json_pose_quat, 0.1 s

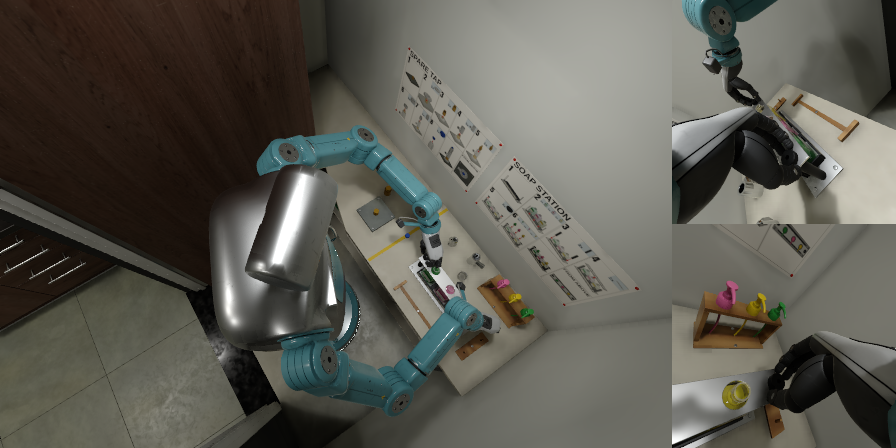R 543 -226 987, 3 -2 -100, 90 -44 4, 25, tips 15 26 124, 24 66 125, 6 67 125. L 442 20 986, 1 -2 -100, -25 97 -2, 25, tips 16 -27 124, 24 -67 125, 6 -67 125. Base. Camera 102 -235 2169, 4 34 -94, 98 -18 -2
{"right": {"position": [0.543, -0.226, 0.987], "rotation": [0.017, 0.848, 0.530, 0.008], "gripper": 0.025, "thumb": [0.015, 0.026, 0.124], "index": [0.024, 0.066, 0.125], "middle": [0.006, 0.067, 0.125]}, "left": {"position": [0.442, 0.020, 0.986], "rotation": [0.002, -0.124, 0.992, -0.012], "gripper": 0.025, "thumb": [0.016, -0.027, 0.124], "index": [0.024, -0.067, 0.125], "middle": [0.006, -0.067, 0.125]}, "base": [0.000, 0.000, 0.000]}

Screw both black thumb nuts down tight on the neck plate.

{"right": {"position": [0.542, -0.225, 0.987], "rotation": [0.011, 0.732, 0.682, 0.009], "gripper": 0.026, "index": [0.024, 0.067, 0.125], "middle": [0.006, 0.068, 0.125]}, "left": {"position": [0.441, 0.020, 0.986], "rotation": [0.004, -0.303, 0.953, -0.011], "gripper": 0.027, "thumb": [0.015, -0.026, 0.124], "index": [0.024, -0.068, 0.125]}}
